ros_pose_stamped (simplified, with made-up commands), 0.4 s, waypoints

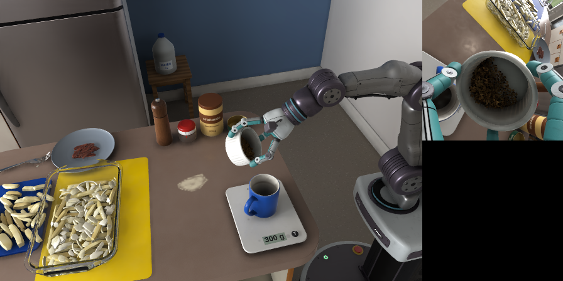R 510 -29 235, 77 -5 -64, 10 -97 20, 84, tips 0 -47 124, 43 25 123, -43 25 123. Camera 699 601 856, -12 -73 -67, -98 21 -5
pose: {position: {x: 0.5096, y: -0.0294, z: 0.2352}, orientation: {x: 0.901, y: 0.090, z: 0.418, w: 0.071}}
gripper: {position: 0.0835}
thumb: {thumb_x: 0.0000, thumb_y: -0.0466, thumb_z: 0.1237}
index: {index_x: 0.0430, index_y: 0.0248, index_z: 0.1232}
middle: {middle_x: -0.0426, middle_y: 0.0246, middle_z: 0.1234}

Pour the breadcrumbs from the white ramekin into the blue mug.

pose: {position: {x: 0.5095, y: -0.0301, z: 0.1912}, orientation: {x: 0.901, y: 0.090, z: 0.418, w: 0.071}}
gripper: {position: 0.0685}
thumb: {thumb_x: 0.0000, thumb_y: -0.0212, thumb_z: 0.1196}
index: {index_x: 0.0040, index_y: 0.0008, index_z: 0.1111}
middle: {middle_x: -0.0036, middle_y: 0.0022, middle_z: 0.1113}
